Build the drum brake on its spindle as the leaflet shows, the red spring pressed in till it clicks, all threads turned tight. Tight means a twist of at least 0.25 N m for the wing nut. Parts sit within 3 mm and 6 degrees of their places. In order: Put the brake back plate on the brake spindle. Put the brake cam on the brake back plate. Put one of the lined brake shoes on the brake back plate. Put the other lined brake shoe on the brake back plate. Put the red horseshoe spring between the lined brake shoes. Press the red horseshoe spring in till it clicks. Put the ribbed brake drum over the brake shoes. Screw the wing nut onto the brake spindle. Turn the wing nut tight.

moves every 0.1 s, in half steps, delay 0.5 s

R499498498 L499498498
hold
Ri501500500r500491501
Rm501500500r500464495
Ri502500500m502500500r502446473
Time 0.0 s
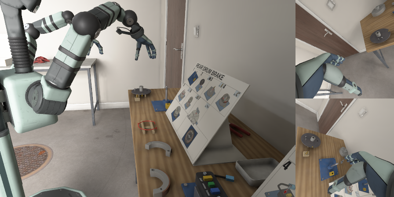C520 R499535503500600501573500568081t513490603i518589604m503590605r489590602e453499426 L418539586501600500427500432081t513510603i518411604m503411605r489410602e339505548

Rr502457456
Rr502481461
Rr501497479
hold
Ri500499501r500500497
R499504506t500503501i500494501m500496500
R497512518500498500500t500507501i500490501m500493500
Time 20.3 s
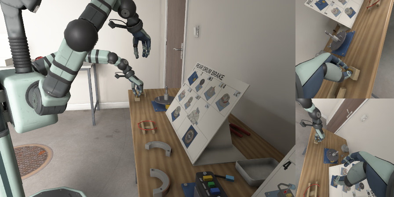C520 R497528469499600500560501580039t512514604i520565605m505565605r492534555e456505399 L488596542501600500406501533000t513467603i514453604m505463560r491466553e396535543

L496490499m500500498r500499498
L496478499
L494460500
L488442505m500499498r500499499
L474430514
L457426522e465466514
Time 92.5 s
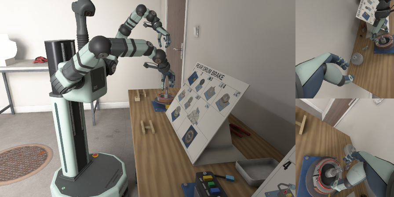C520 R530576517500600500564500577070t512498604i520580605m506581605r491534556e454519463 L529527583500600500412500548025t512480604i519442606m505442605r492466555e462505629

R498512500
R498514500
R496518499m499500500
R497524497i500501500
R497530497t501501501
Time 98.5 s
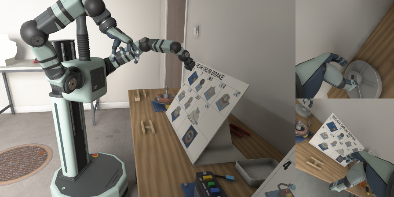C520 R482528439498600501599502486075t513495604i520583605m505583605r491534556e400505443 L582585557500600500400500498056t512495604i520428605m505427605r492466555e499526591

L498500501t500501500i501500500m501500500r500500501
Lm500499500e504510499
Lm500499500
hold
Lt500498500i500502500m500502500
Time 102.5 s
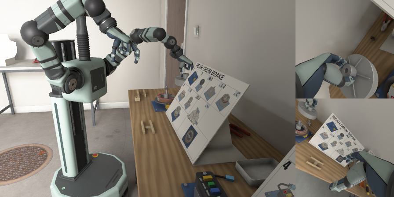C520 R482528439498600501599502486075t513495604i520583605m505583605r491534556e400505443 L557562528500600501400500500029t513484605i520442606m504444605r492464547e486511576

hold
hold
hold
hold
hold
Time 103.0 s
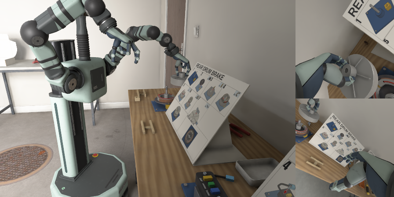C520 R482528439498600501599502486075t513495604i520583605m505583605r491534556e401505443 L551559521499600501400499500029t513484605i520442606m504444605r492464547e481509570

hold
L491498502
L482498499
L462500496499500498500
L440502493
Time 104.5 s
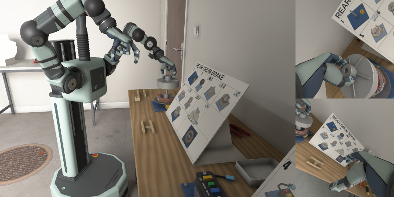C520 R482528439499600501599502486075t513495604i520583605m505583605r491534556e401505443 L532563517501600499400501499029t513484605i520442606m504444605r492464547e477504575

L499530504
L500532502
L500530502
L499526504
L499518504
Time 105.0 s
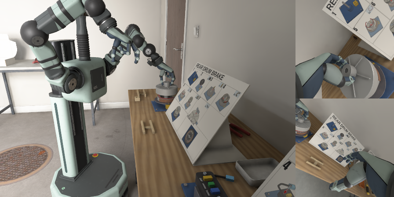C520 R482528439498600501599502486075t513495604i520583605m505583605r491534556e401505443 L530572517501600499400501499029t513484605i520442606m504444605r492464547e480506575

L500512502
L497508503
hold
L500506502
hold
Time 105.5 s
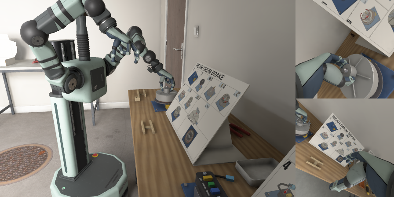C520 R482528439499600501599502486075t513495604i520583605m505583605r491534556e400505443 L531581517501600499400501499029t513485605i520443606m504444605r492464547e483509575

hold
Lt501488498i499507499m500505499
Lt500501500i500501500m500501500
L497504503i500499500m500499500
L497502503
Lt500499500i500499500m500499500
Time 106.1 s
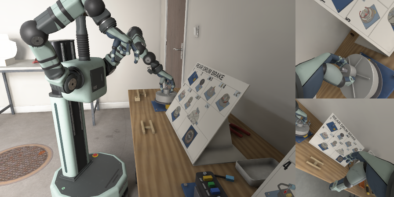C520 R482528439499600501599502486075t513495604i520583605m505583605r491534556e401505443 L531582517501600498400501499029t513485605i520443606m504444605r492464547e484509574

L498494501t500501500i500499500m500499500e491494496
L498486501t500504500i500495500m500494500e485488496
L498474501t500507500i500490500m500489500r500501504e482484497
L499462504m501489500e481484501
L500454502t500502500r500500505
L500458502t500499500r500501505
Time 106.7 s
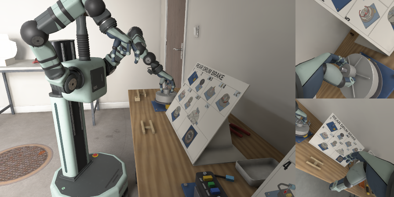C520 R482528439498600501599502486075t513495604i520583605m505583605r491534556e401505443 L531582517501600499400501499033t512487605i520441606m504442605r492464547e484510575

L498470501
L498484501r500501503
L500494502t500499500
hold
L499498504
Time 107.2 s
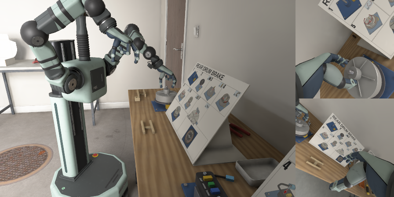C520 R482528439499600501599502486075t513495604i520583605m505583605r491534556e401505443 L531574517501600499400501499050t512493605i520431606m505430605r492465552e479505575

hold
Lt500502500i499497500m500504499
Lt500508500i497490500m499518491
Lt500514500i495485499m499529476
Lt500516499i494485498m500527464
Lt501512498i496490498m501515471
hold
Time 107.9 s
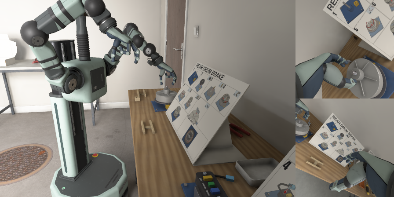C520 R482528439498600501599502486075t513495604i520583605m505583605r491534556e401505443 L531571517501600499400501499048t512491605i520431606m505430605r492466555e477504575

Lt500503499m500502494
Lm500500495
L500498502t500494501i500502500
L501492502500504500500t500490501i500505501
L507482504500510500500t500488501i500507501
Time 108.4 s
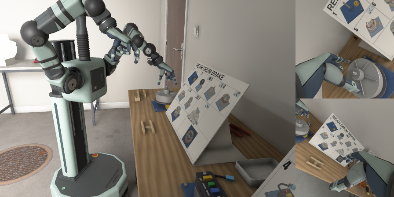C520 R482528439498600501599502486075t513495604i520583605m505583605r491534556e401505443 L531571517501600499400501499058t512508604i514412604m505463570r492466555e477504575

L520472509500518500500t500494500i500509501
L534468513500526500500t500495500
L547482516500532500500t500496500i500506500
L558502517500534502500t500498500i500502500
L567522519500536502500t500492500i500507500
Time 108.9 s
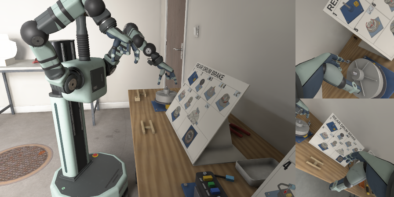C520 R482528439499600501599502486075t513495604i520583605m505583605r491534556e401505443 L531571517501600499400501500054t513505604i513414604m505463562r492466555e477504575

L575534521500538500500t500499500i500502500
L575538521500538500500t500496500i500506500
L569538520500536500500t499502500i499500500
L560542517500536500500t500502500
L550548515500534500500t500502500
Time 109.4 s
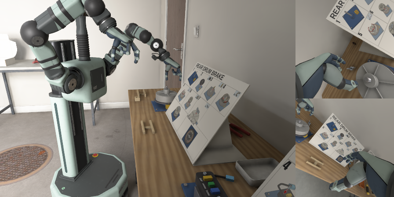C520 R482528439499600501599502486075t513495604i520583605m505583605r491534556e401505443 L541566520500600499403500524040t513496604i513424605m505463562r492466555e481505583

L538556512498532500500i500499500
L527558509498530500500
L515544508500522500500
L505526503500512500500
L501510502500506500500
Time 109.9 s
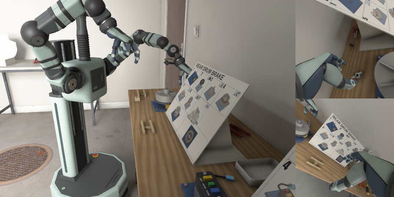C520 R482528439499600501599502486075t513495604i520583605m505583605r491534556e401505443 L560576525500600500416500554036t512494604i513428605m505463562r492466555e491515588

L500504502
hold
hold
hold
hold
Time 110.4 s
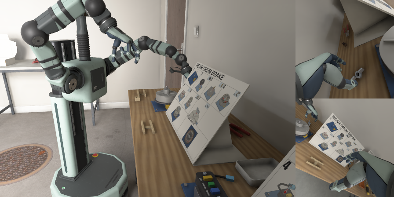C520 R482528439498600501599502486075t513495604i520583605m505583605r491534556e400505443 L567588527500600500430500571037t513494604i513427605m505463562r492466555e497524590

hold
L500508502t500497500i500503500
L500518502499498498500t500493500i500507500
L500532502499496498500t500490500i500505500
L501540502498494500500t500496500i500505500
L501542502t500497500i500505500
L500536502500498500500t500501500i500501500
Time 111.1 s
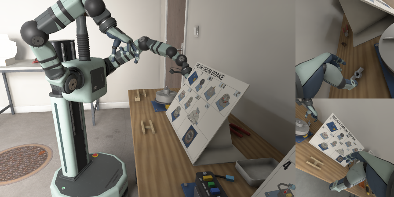C520 R482528439499600501599502486075t513495604i520583605m505583605r491534556e401505443 L567589527500600500431500572037t513494604i513427605m505463562r492466555e498524590

L500524502t500494499i500506499r500500499
L498516501t500499500i500502500r500500501
Lt500498500i500502500r500500501
Lt500491499i501510499m500500499r500500499
Lt500499500i500499500m500500501r500500499
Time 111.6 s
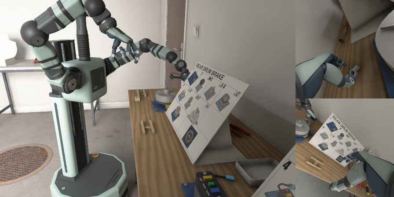C520 R482528439498600501599502486075t513495604i520583605m505583605r491534556e401505443 L567598527500600499429500570025t513487605i513435605m505463562r492466555e500528590

Lm500500501
Lr500500501
Lt500498500i500504500
Lt500495500i500504500
Li500505500
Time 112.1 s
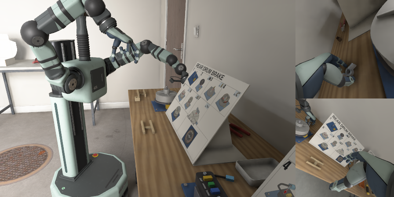C520 R482528439498600501599502486075t513495604i520583605m505583605r491534556e401505443 L567602527500600500429500570018t513483604i513440605m505463562r492466556e501530590

Lt500496500i500504500
Lt500496500i500504500
Lt500496500i500505500
Lt500501500i500501500
Lt501495498i501506498m500500499r500500499
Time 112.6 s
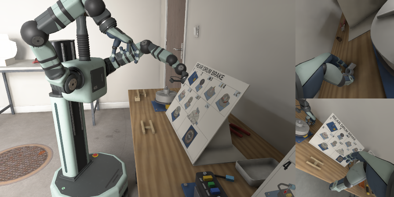C520 R482528439498600501599502486075t513495604i520583605m505583605r491534556e401505443 L567602527500600500429500570017t513482604i513440605m505463563r492466556e501530590

Lt501488496i502512496m500500497r500500497
Lt501483495i502516495
Lm500500497
Li502515495m500500497r500500498
Lr500500498
Lt502484495m500500497r500500498
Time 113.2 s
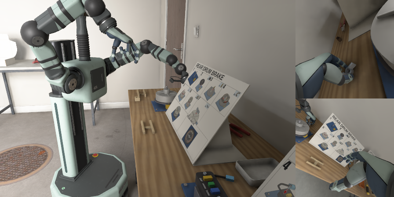C520 R482528439498600501599502486075t513495604i520583605m505583605r491534556e401505443 L568602527500600500429500570010t513477604i513445605m505463562r492466555e501530590

hold
L498496501m500500497r500500498
L498488501500498500500
L498472501500494500500e498494500
L496454501500488500500m500499498r500499498
L494440500500480498500
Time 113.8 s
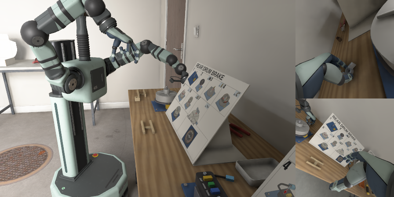C520 R482528439498600501599502486075t513495604i520583605m505583605r491534556e401505443 L567602527500600500429500570009t513476604i513446605m505463557r492466551e501530590

L488434499500472498500
L486430498500464498500
L486428498500460500500r500499499
L482432497498460500500
L472442495500460498500
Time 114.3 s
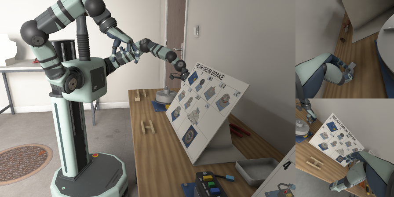C520 R482528439498600501599502486075t513495604i520583605m505583605r491534556e400505443 L567595527500600500424500565009t513476604i513446605m505463553r492465548e500527590

L461456492500462498500
L450468487500462498500
L443476488500462498500
L438480486500462498500
L434480485500462498500
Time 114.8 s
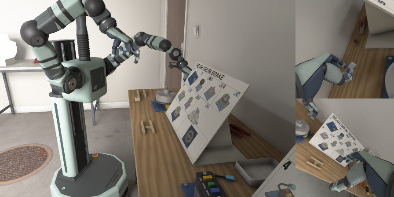C520 R482528439498600501599502486075t513495604i520583605m505583605r491534556e400505443 L564579526501600499409501540009t513476604i513446605m505462553r492464547e493517586

L432480485500460500500
L434480485500460500500e449482440
L436482486500460498500e438480435
L439486488500464498500e439486439
L451494491500472500500e453494451
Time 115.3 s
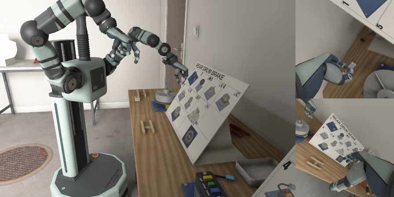C520 R482528439498600501599502486075t513495604i520583605m505583605r491534556e400505443 L551571522502600500400502507009t513476604i513446605m505462553r492464547e485510577

L468502496500480500500e468500465
L486506498e481500479
L493508502e493502488
L497504503e498502493
L498502501500500500500e501502496
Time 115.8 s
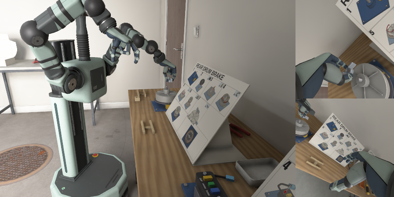C520 R482528439499600501599502486075t513495604i520583605m505583605r491534556e401505443 L533566517503600501405503470009t513476604i513446605m505462553r492464547e471504563

hold
hold
hold
hold
hold
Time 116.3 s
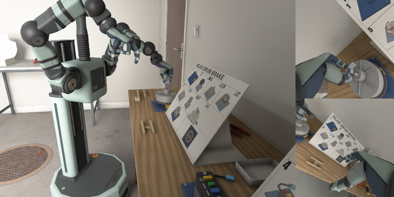C520 R482528439498600501599502486075t513495604i520583605m505583605r491534556e401505443 L530568516503600501407503464009t513476604i513446605m505462553r492464547e466504558

L499502506498500500500
L499506506496500501500
L498510508494502500500
L498514508
L499512506496500499500
L497512503
L497510503
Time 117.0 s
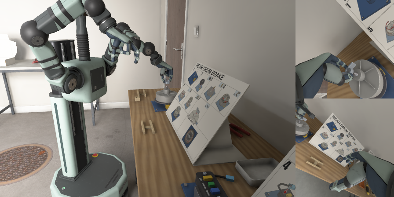C520 R482528439499600501599502486075t513495604i520583605m505583605r491534556e401505443 L530568517503600501407503464009t513476604i513446605m505462553r492464547e466504558

L499512504
L500512502
L500512502
L500510502
L497506503
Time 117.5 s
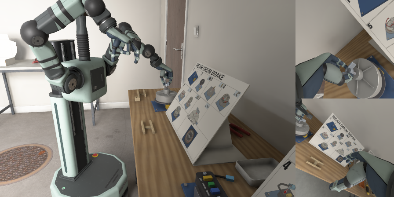C520 R482528439498600501599502486075t513495604i520583605m505583605r491534556e401505443 L530571517503600497407502464009t513476604i513446605m505462553r492464547e469503561

L499502504
hold
hold
Lt501488497i502511497
Lt500496499i500504499
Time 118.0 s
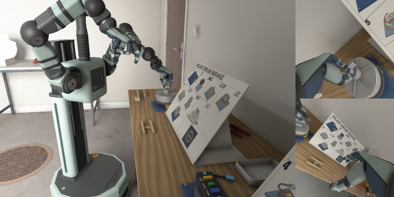C520 R482528439499600501599502486075t513495604i520583605m505583605r491534556e401505443 L530575517503600497407502464009t513476604i513446605m505462553r492464547e470504561

L499500504t500501500i500499500
hold
Li500499500
Lt500501500i500499500
Lt500503500i500497500
Lt500507500i500493500m500501503r500501502
Lt500510500i500490500m500500505r500502505
Lt500511500i500489500m500500505r500502505
L498498501i500492500m500500505r500501505
Lm500501504r500500504
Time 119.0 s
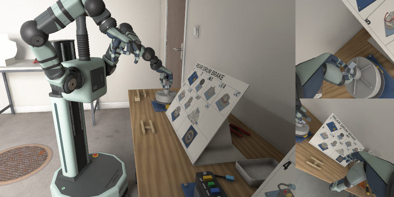C520 R482528439498600501599502486075t513495604i520583605m505583605r491534556e401505443 L530575517503600497407502464012t513478604i513444605m505462553r492464547e470504561

Lm500501504
Lr500500502
L500498502
L501496496503500503500
L502492490505500505500
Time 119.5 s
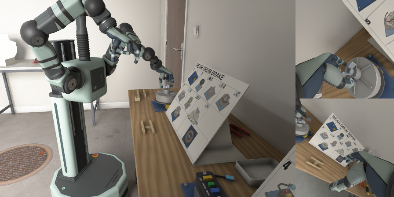C520 R482528439498600501599502486075t513495604i520583605m505583605r491534556e401505443 L530575517503600497407502464031t513491604i513431605m505463559r492466553e470504561

L496492476503500505500
L484496467501502502500
L458500471500510500500
L439500488500516500500
L440498524500520500500
L457498553500520500500
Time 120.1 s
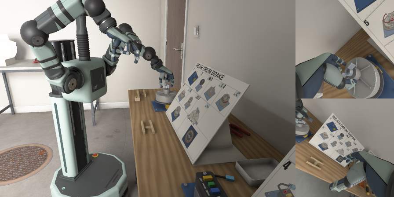C520 R482528439499600501599502486075t513495604i520583605m505583605r491534556e401505443 L530574516501600499407501464032t513492604i513430605m505464562r492466555e469505559

L493500568500518500500i497505500
L529500563500518502500i496502500
L553502528500518502500i496499500
L554502489500518500500
L527502457500518500500i498495500
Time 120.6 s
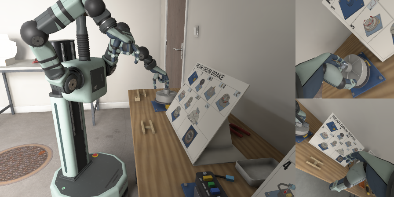C520 R482528439498600501599502486075t513495604i520583605m505583605r491534556e401505443 L520574511500600500403500474035t513492604i516426605m505464562r492466555e465503560

L493500449500520500500
L459498467500522500500i500496499
L443498498500520500500i501499499
L450500535500520500500i502502500
L470498560500520500500i502507500
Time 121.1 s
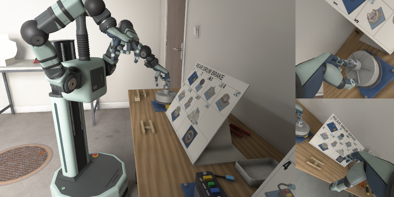C520 R482528440499600501599502486075t513495604i520583605m505583605r491534556e401505443 L525574521500600500401500490031t513492604i512434606m505464562r492466555e470500572

L509500568500518500500i499508500e521498580
L543500558500518502500i498506500
L558502523501518502500i498504500
L556504483501518502500i498499500
L526504455500518500500
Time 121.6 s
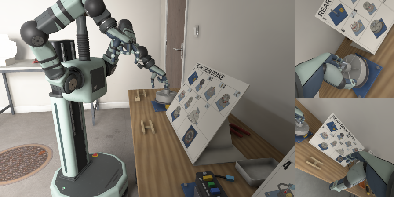C520 R482528439498600501599502486075t513495604i520583605m505583605r491534556e401505443 L518574514500600500401500510036t513492604i513422605m505464562r492466555e468498574

L490502450500520500500i499495501
L456500472500520500500i500495501
L439498503500520500500
L453498540498520500500
L478500561498520500500i502505500
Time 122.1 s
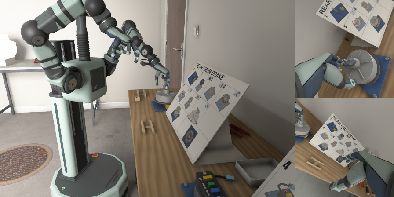C520 R482528440498600501599502486075t513495604i520583605m505583605r491534556e401505443 L526574522500600500404500528030t513492604i513435605m505464562r492466555e474500586

L517502564500520502500i501506500
L549502550501520502500i499506500
L561502513501518502500
L553502477500518500500
L522500454500518500500i498497499
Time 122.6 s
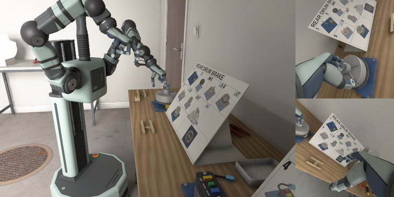C520 R482528439499600501599502486075t513495604i520583605m505583605r491534556e401505443 L519575518500600500411500545035t513492604i512424605m505464562r492466555e473499589

L486500449500520500500i499495499
L455500474500520500500i500495499
L442500508500520500500i501497500e496498530
L458498543500520500500
L486498562500522500500i502504501
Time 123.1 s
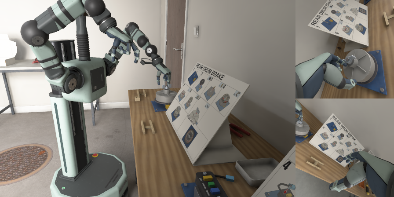C520 R482528440498600501599502486075t513495604i520583605m505583605r491534556e401505443 L528575524500600500421500561030t513492604i513435606m505464562r492466555e478503598

L524500558500522502500i501506501
L554502539500520502500i500507501
L562502501500518500500i499506500
L551502470500518500500i499503500
L518502453500518500500i498499500
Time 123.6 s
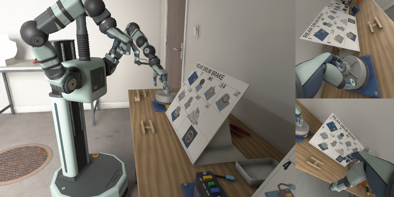C520 R482528439499600501599502486075t513495604i520583605m505583605r491534556e400505443 L520575521500600500432500574035t513492604i512424604m505464562r492466555e478503601

L486502451500518500500i499495500
L475500467500512500500i500494500
Li501497500
Li501498500
L498498501i502499500
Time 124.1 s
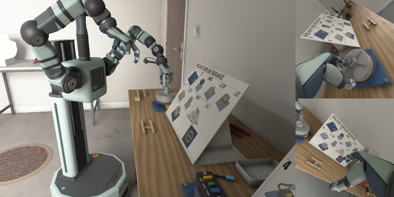C520 R482528440499600501599502486075t513495604i520583605m505583605r491534556e401505443 L529575527500600500446500584030t513492604i514435605m505464562r492466555e483508605

hold
hold
L498498500t500498500i501501500
Lt500494500i500505500
L500498498500502500500t500491500i500509500
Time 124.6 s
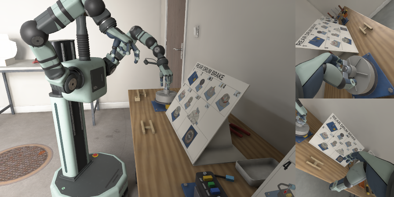C520 R482528439499600501599502486075t513495604i520583605m505583605r491534556e400505443 L528576519500600500455500589033t513492604i511429605m505464562r492466555e484508601

L503498497t500495500i501511500
L503496497500502500500t500497500i501505500
L500496498t500497500i501506500
L500496498500502500500
L502496499t500501500i501502500
